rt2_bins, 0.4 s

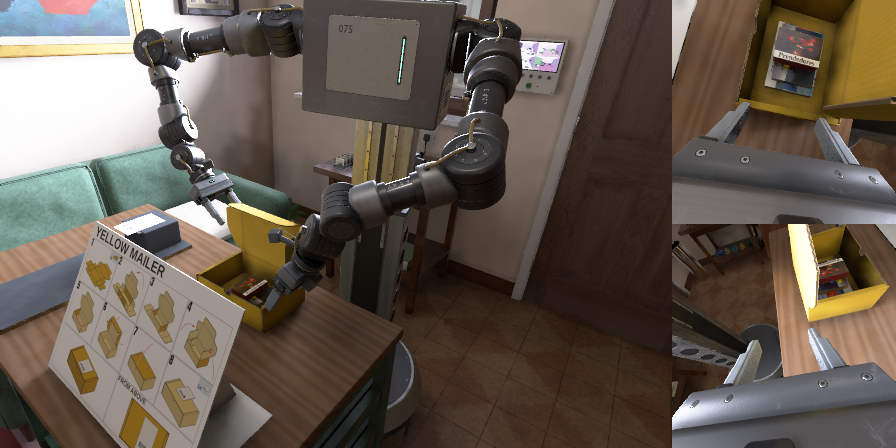R 278 -302 125, 13 75 -65, 98 -20 -3, 66. L 472 -19 78, -10 -47 -87, -98 20 0, 91. Base. Camera 1102 347 629, -83 -33 -46, -39 92 4

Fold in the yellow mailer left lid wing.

0 159 157 126 126 120 127 120 128 128 128 128 128 128 46 128 128 128
